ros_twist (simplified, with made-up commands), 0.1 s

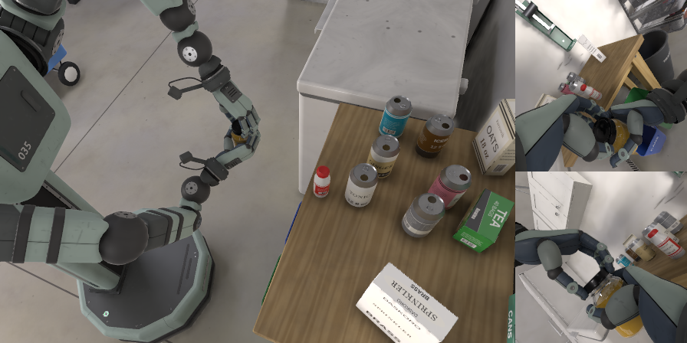R 480 188 98, 9 97 24, 98 -12 12, 19, tips 11 22 102, 18 56 104, 3 51 103, -10 52 101. L 475 151 121, -1 0 -100, -84 54 1, 35, tips 0 -13 103, 20 -58 105, 6 -64 105, -11 -60 102. Camera 628 -348 729, -14 53 -84, 99 9 -10

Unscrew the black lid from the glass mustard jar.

right_twist: {linear: {x: -0.003, y: -0.001, z: 0.005}, angular: {x: 0.00, y: -0.01, z: -0.05}}
right_gripper: {position: 0.004}
right_thumb: {thumb_x: 0.000, thumb_y: 0.000, thumb_z: 0.000}
right_index: {index_x: 0.000, index_y: 0.000, index_z: 0.000}
right_middle: {middle_x: 0.000, middle_y: 0.000, middle_z: 0.000}
right_ring: {ring_x: 0.000, ring_y: 0.000, ring_z: 0.000}
left_twist: {linear: {x: -0.001, y: -0.003, z: 0.005}, angular: {x: 0.03, y: 0.03, z: 0.06}}
left_gripper: {position: 0.022}
left_thumb: {thumb_x: 0.012, thumb_y: -0.001, thumb_z: -0.006}
left_index: {index_x: 0.000, index_y: 0.000, index_z: 0.000}
left_middle: {middle_x: 0.000, middle_y: 0.000, middle_z: 0.000}
left_ring: {ring_x: -0.009, ring_y: -0.013, ring_z: -0.003}
